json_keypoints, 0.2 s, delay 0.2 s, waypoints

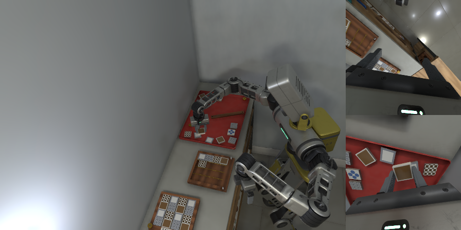R 466 -363 77, 0 -1 -100, 99 -12 0, 44. L 402 221 298, 0 0 -100, 0 100 0, 110. Base. Camera 649 830 1466, -2 -71 -71, -97 19 -16
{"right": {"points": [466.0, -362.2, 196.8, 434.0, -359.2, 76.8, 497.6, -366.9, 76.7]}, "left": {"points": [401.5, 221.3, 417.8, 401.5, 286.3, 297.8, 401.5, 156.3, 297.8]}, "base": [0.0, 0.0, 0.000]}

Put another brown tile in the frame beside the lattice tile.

{"right": {"points": [465.2, -261.2, 196.8, 438.3, -255.4, 76.7, 492.3, -266.8, 76.8]}, "left": {"points": [401.8, 222.1, 417.5, 401.8, 287.0, 297.5, 401.8, 157.0, 297.5]}, "base": [-0.2, 0.1, 0.000]}
